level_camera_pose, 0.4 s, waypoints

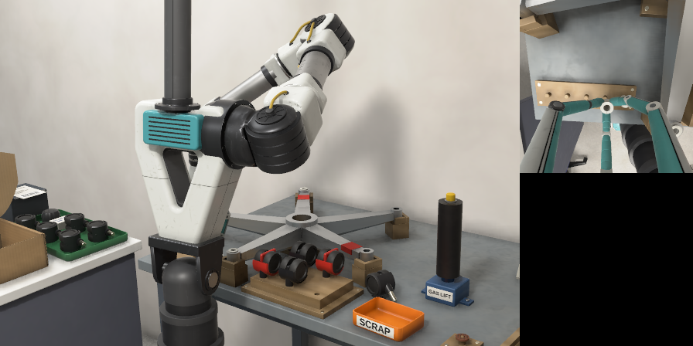R -155 668 1711, 0 100 0, 39 0 -92, 11, tips 0 -11 199, 11 7 199, -11 6 199. Base. Camera 727, -1 28 96, 100 4 0
R461667678500600500539500408011t500500500i500500500m500500500 B500500500

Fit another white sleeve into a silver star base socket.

R496653667511599496528493404000t500507498i491493496m510495496
